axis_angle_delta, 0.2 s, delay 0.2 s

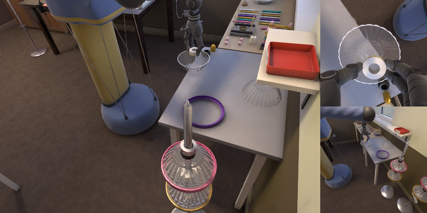R 649 12 856, 1 2 -100, -84 54 0, 49, tips 0 -36 176, 15 34 178, -15 35 178. Base. Camera 1082 -972 1500, -42 56 -71, 85 51 -10

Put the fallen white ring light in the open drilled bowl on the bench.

position: 1.8 0.9 -0.2; rotation: 0.36 -0.43 -0.83 1.2; gripper: 3.4; thumb: 0.0 0.8 -0.2; index: 0.0 -0.6 -0.1; middle: 0.0 -0.7 -0.1
base: 0.0 0.0 0.0
